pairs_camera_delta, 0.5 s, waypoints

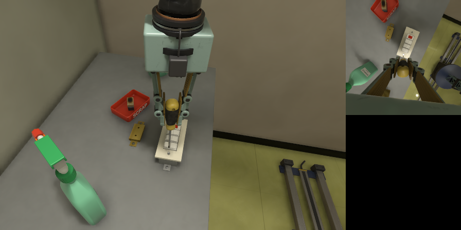R -5 1 534, -6 68 73, 100 0 8, 31. Base. Camera 631, 5 -67 -74

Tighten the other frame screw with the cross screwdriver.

position x=-2 y=+1 z=-2 rotation rx=+2.4 ry=-30.2 rz=-33.2 grip=-31 | base forward=+0 left=+0 turn_left=+0.0
